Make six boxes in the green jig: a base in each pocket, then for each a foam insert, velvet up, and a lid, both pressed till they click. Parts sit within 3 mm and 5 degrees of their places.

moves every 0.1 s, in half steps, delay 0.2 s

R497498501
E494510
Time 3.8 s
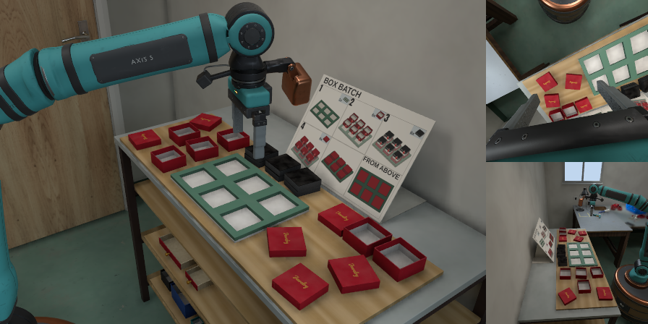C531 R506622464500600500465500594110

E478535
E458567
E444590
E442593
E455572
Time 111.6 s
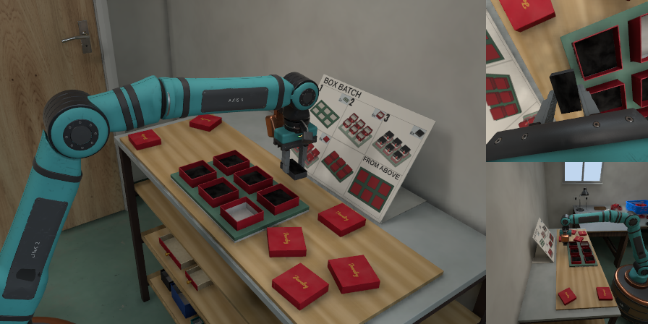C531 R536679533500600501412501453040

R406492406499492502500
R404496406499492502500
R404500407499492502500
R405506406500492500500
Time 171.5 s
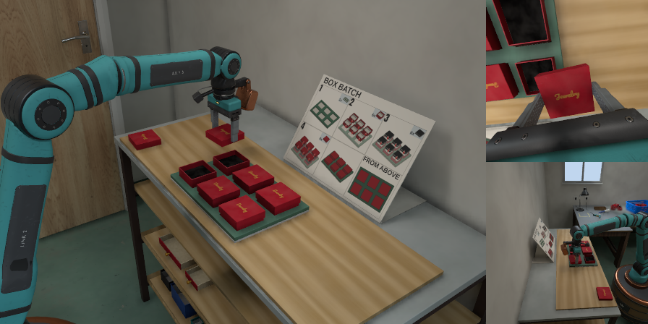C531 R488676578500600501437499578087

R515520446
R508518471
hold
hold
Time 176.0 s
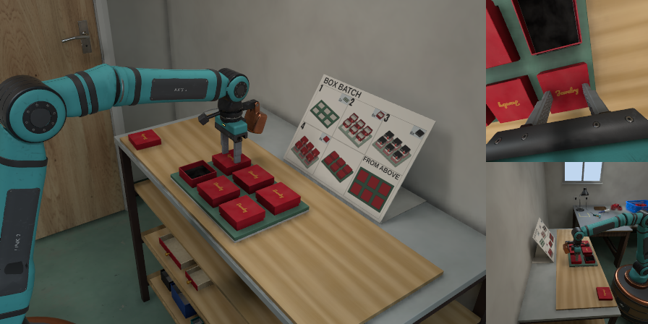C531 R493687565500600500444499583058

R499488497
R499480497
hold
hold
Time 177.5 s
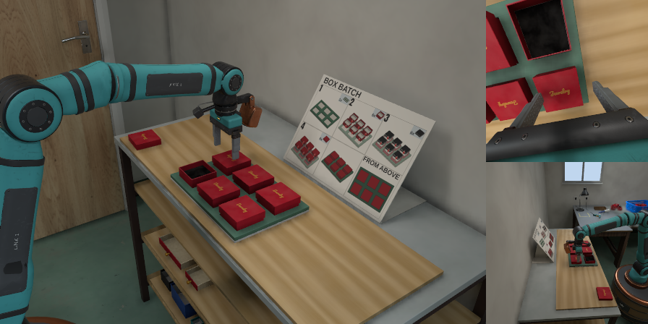C531 R488682568500600500444500583098

R381488570
R381490570500504500500
R380492569
R380494570502504501500
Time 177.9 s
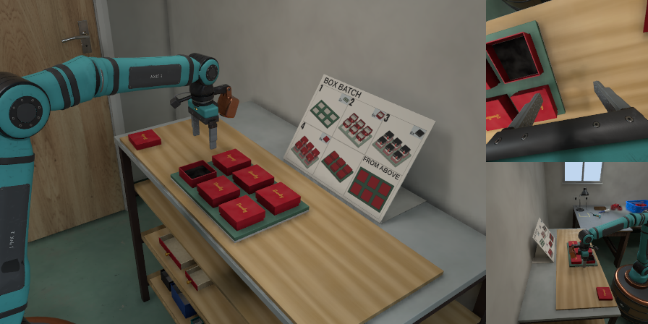C531 R472680578500600500445500583098

R379496569
R379498570502502501500
R380500570502502501500
R381502572500504500500
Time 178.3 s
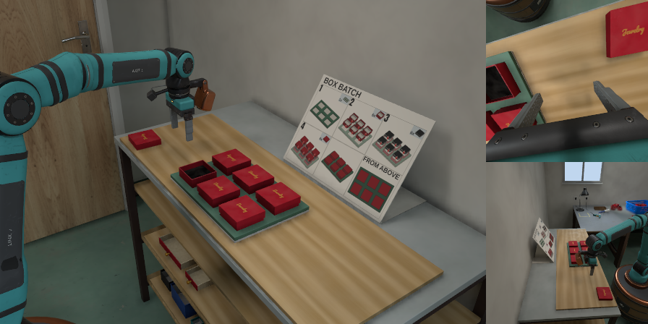C531 R450679591500600500446500584098

R382506572
R384508569
R399514558502502501500
R422516544
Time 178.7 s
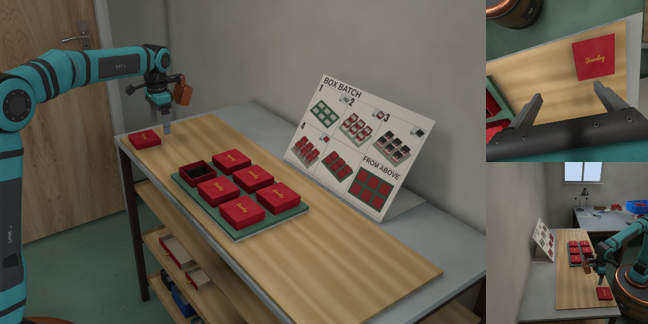C531 R431680603501600500448501585098

R452518525
R477518512
R492512502
hold
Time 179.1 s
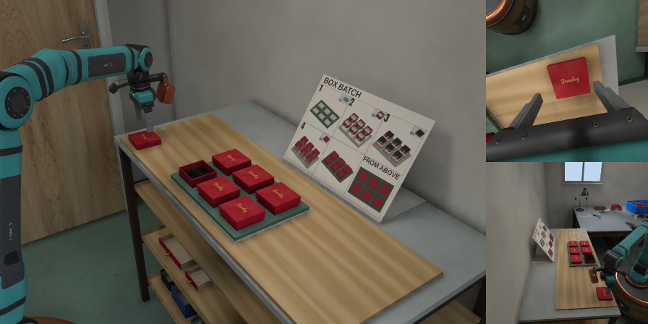C531 R417683611501600500448500586098

hold
hold
R498516499
R498536499
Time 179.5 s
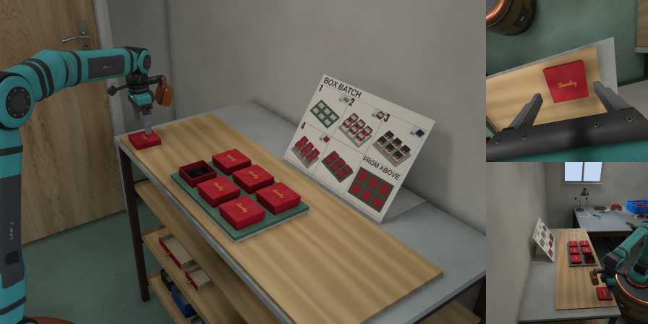C531 R416684612500600500449500586098

R498552499
R498556499
R498546499
R498536499
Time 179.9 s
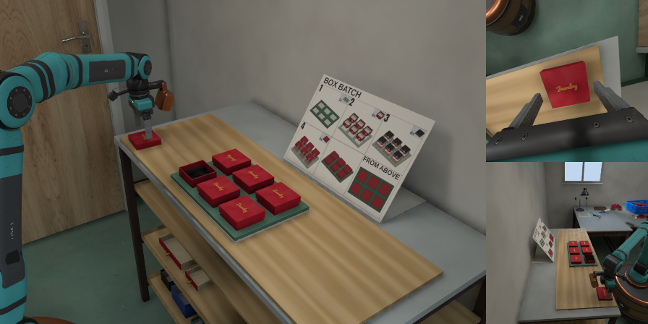C531 R416690612500600500449500586098

R499518497500500500500
R499508497
hold
hold
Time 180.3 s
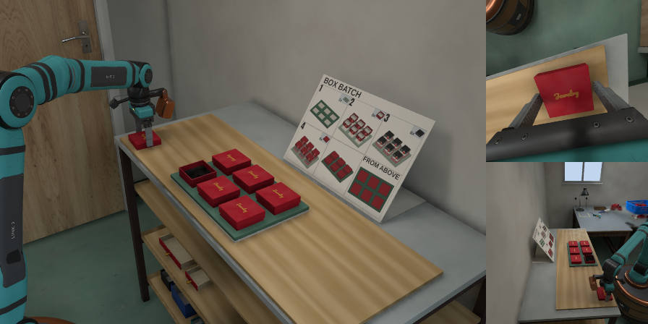C531 R416696612500600500449500586098

R499496497500500500488
R499496497
hold
hold
R498492499
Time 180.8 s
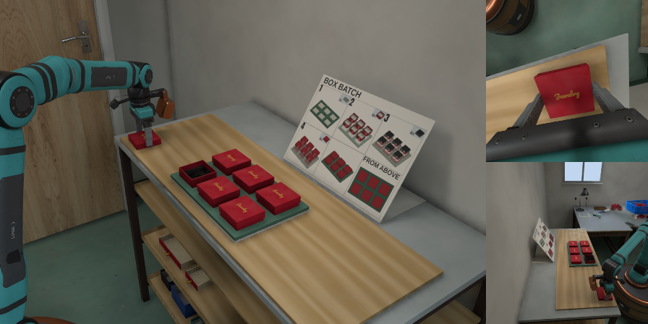C531 R416696612500600500449500586087

R498466499
R500434496
R514406480
R531398460
R554414430500498500500
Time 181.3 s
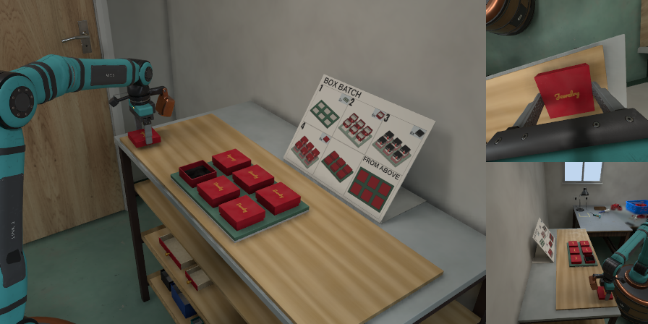C531 R416693612500600500449500586087

R572438408
R584462392500496500500
R590474386
R593482383
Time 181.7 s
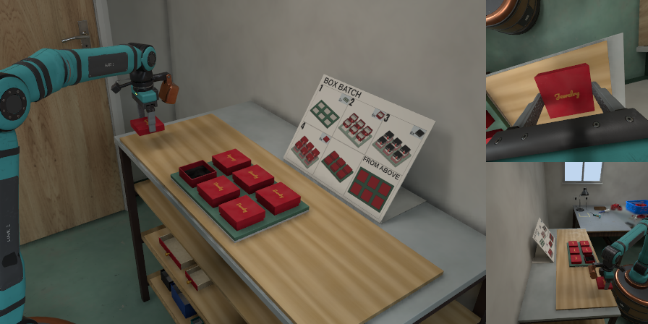C531 R423679604500600500448500585087

R594486382498498499500
R593492381498496499500
R593494381
R594498382
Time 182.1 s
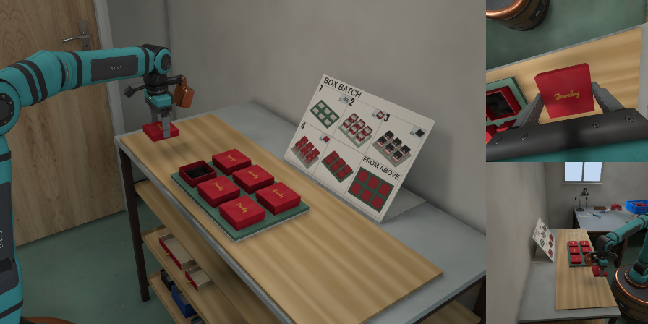C531 R436676588500600501447499585087

R593500381500498500500
R593504382500496500500
R590508387
R578512400499496497500
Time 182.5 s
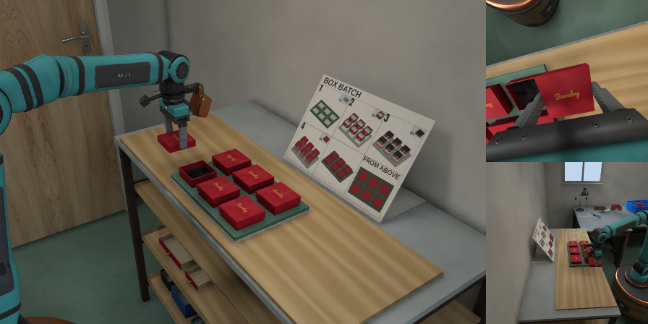C531 R453675567499600500445499584087

R561518423
R538522451
R519520476
R506514492
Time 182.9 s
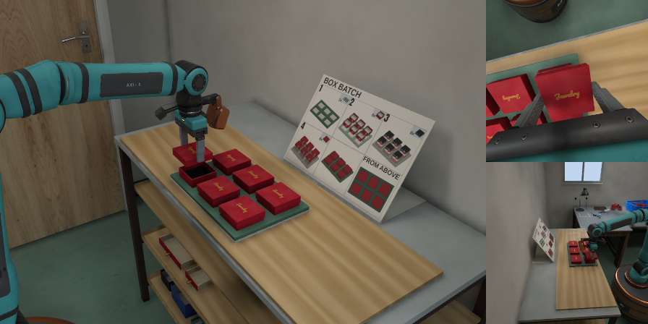C531 R466677551499600501444499583087

hold
hold
hold
hold
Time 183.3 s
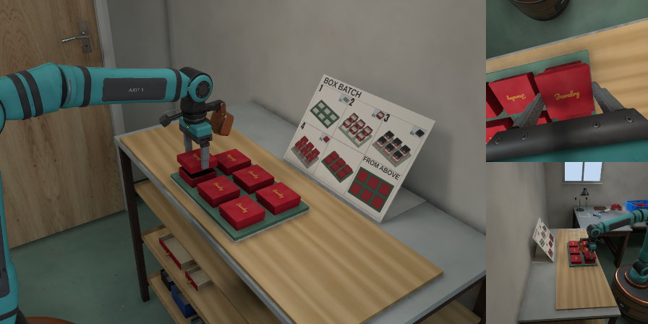C531 R469680548500600500444500583087

R499512497
R499526497
R498532499
R498528499
R498524499
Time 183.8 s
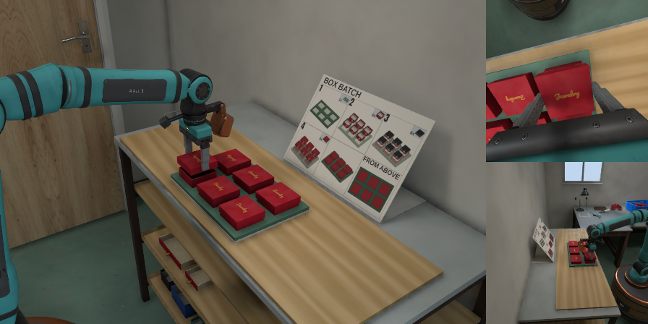C531 R469682548500600500444500583087

R498524496
R498524496
R499522497
hold
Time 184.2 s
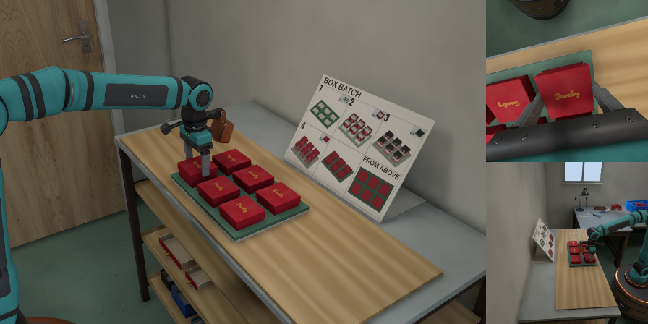C531 R469687548500600500444500583088

R498506499
hold
hold
R498502499500500500507
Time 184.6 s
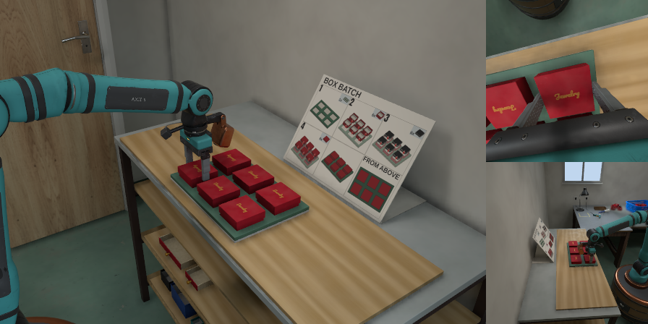C531 R469690548500600500444500583088

hold
hold
hold
R498492496
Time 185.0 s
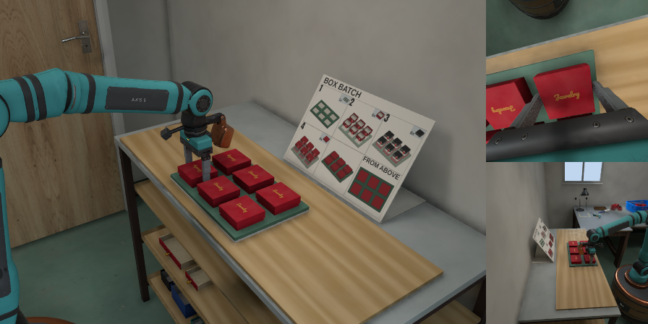C531 R469691548500600500444500583095

R499476497
R499462497
R499462497
hold
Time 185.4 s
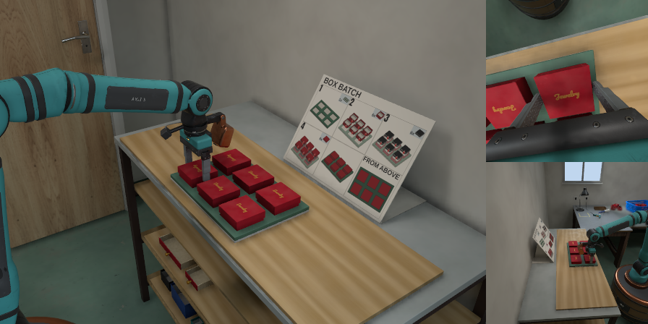C531 R469689548500600500444500583095

hold
R498496499
hold
hold
R499498497500500500463
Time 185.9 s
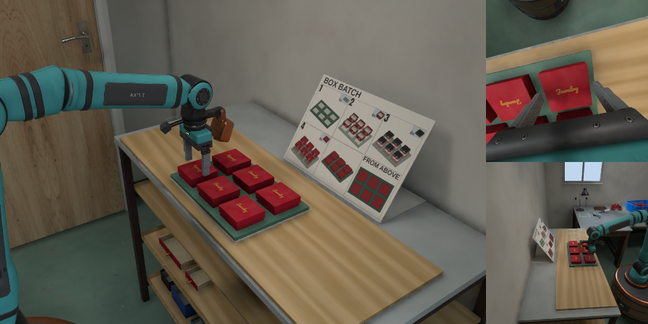C531 R469685548500600500444500583095

hold
hold
hold
hold
hold
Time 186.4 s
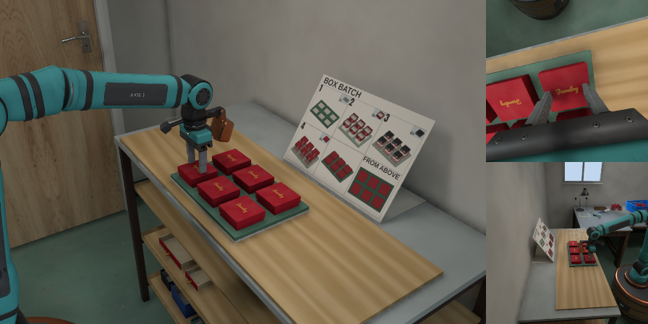C531 R469685548500600500444500583058

R498500499
R498504499
R498512499
R498516499
R498516499
hold
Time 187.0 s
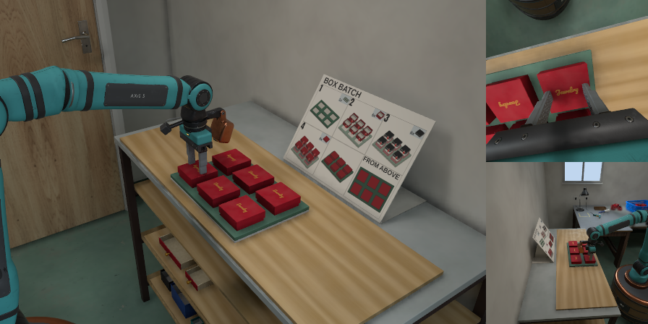C531 R469687548500600500444500583058

R498504499
R498488499
R498480499
hold
R498484496
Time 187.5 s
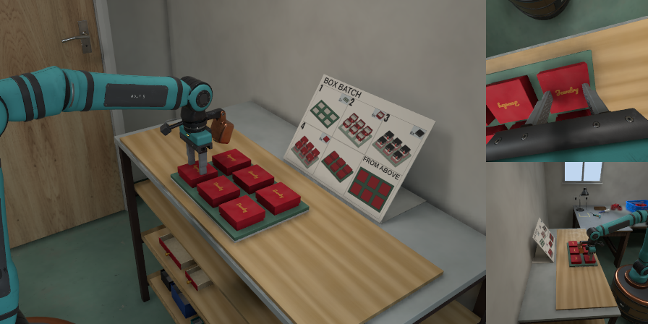C531 R469687548500600500444500583058

hold
hold
hold
R510474492500500500540
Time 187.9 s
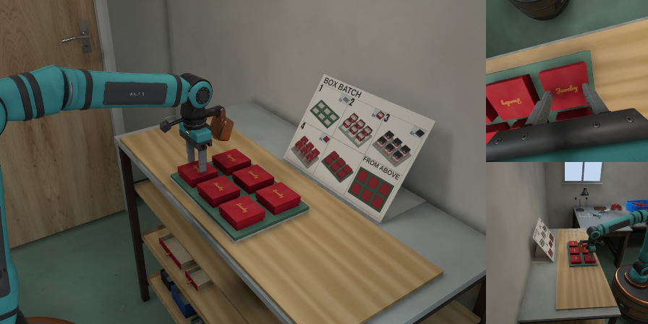C531 R469685548500600500444500583058

R522450486500500500540
R536422479500500500540
R545406473500500500523
R549396471
R550392469
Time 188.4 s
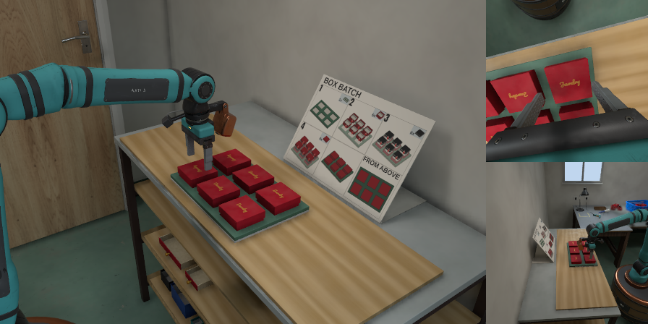C531 R471679547500600500444500583099

R550392469
R547394469
R542408473
R534426479
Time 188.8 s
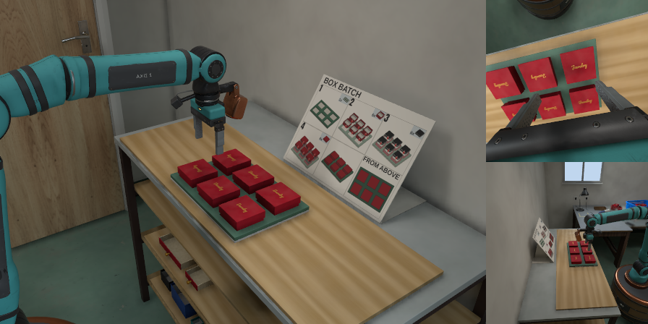C531 R479662542500600500444500583104

R522454486
R510476492
hold
hold
